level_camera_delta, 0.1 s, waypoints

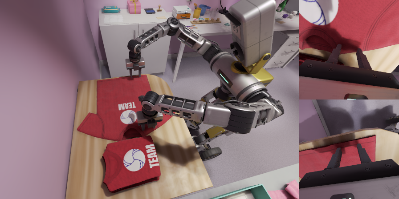R -63 626 703, 0 100 0, 97 0 23, 45. L 26 627 326, 0 100 0, 97 0 23, 45. Base. Camera 1455, 4 78 62, 100 -5 0

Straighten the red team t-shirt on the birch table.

R499507501 L499508500 B499500500
